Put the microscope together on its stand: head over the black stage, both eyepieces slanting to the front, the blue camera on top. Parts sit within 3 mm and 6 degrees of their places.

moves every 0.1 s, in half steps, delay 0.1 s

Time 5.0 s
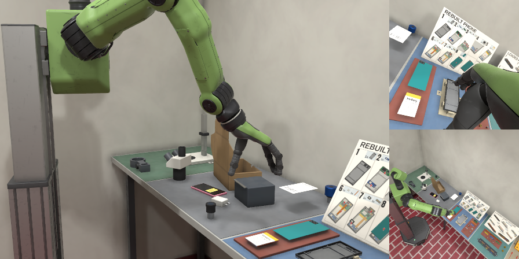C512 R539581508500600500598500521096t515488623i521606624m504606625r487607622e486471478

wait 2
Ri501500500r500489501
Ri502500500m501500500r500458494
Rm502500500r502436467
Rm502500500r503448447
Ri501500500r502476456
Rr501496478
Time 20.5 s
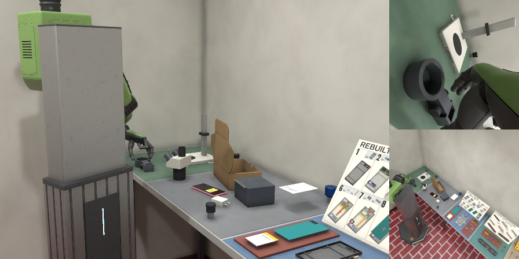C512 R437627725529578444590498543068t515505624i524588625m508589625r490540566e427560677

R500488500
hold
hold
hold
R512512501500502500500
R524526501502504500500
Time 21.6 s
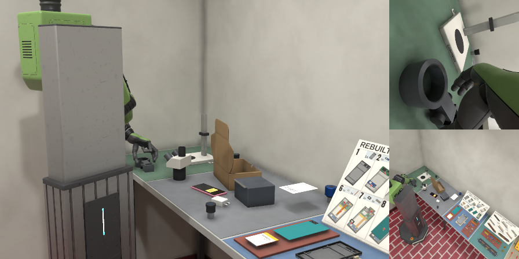C512 R442636725525580446592499540069t515505624i524589625m506589625r490540566e424560678

R500518500506500503500
hold
R500502500
hold
hold
Rt500505500i500495500m500496500
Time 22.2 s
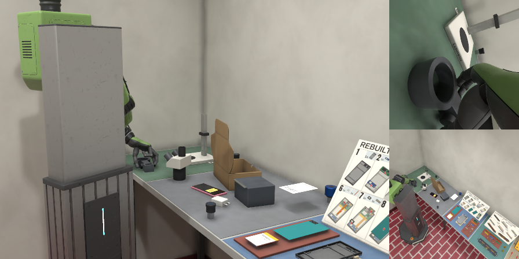C512 R442639724524582448592499540069t515505624i524589625m506589625r490540566e424561677

Ri500494500m500495500
Rt500505500i500494500m500495500
Rt500505500i500494500m500495500
Rt500505500i500494500m500495500
Ri500495500m500495500
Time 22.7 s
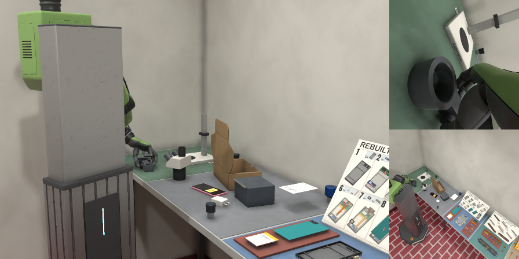C512 R442639725524582448592499540053t515512624i524580625m506580625r490540566e424561677

Rt500499500i499500500m500495500
Rt500506500i499497500m500498500
R498500500t501519497i499491499m500493498r500500497
Rt502531494i499485498m500487497
Rt502532493i499484498m499486496r500500497
R500492500498500498500t502532492i499482497m499483495r500500497
R500482502496500498500
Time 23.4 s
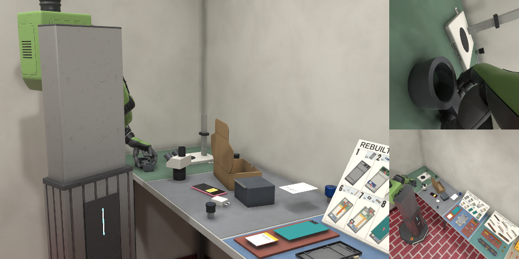C512 R442639724524582448592499540050t515514624i524579625m506580625r490540563e424561677

R500470502492500495500r500500497
R500460502491500495500t502532492m500484496r500501497
R498454502491500495500
R498456502492500495500r500501497
R498462502492500495500
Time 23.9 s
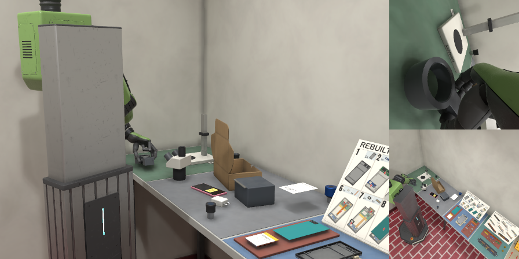C512 R442630725527577442592498540050t515514624i524579625m507579625r490541559e426559679

R500468500494500497500
R500480500496500498500r500501499
hold
hold
hold
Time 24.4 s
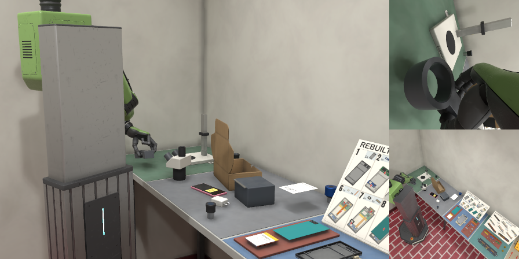C512 R442625725529574440591497540050t515514624i524579625m507579625r490542556e427558679

B500500496
B501500484
B503500472
B503500471
B502500483
